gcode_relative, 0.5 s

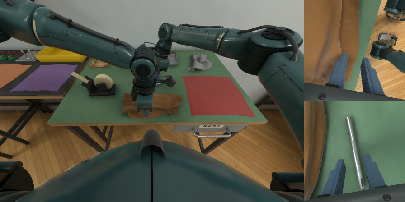R 554 -3 875, -12 28 -95, 93 37 0, 32. L 355 22 872, 1 1 -100, -100 1 -1, 24. Base. Head 0 50. Camera 106 0 1227, 64 0 -77, 0 -100 0

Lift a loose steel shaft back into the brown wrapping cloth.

T1 G91 G1 X3.4 Y1.0 Z-28.0 A-2.1 B-0.5 C0.0 S32.1
T2 G91 G1 X-1.4 Y-0.1 Z-26.0 A0.0 B0.0 C0.0 S22.7
